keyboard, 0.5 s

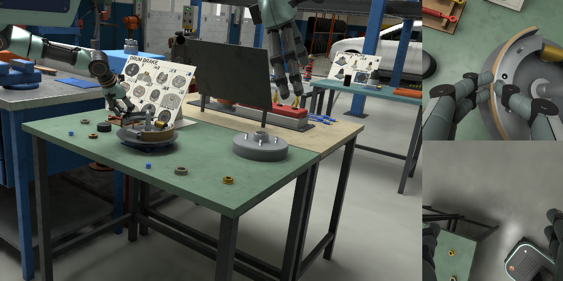R 159 85 683, 44 90 9, -31 25 -92, 126, tips 0 -75 146, 12 74 147, -12 74 147. L -292 386 1425, 31 83 46, 91 -12 -40, 0, tips 0 8 145, 12 -7 146, -12 -8 146. Base. Camera 490, 3 31 95, 100 -8 0

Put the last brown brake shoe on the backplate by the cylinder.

L> f22 s1
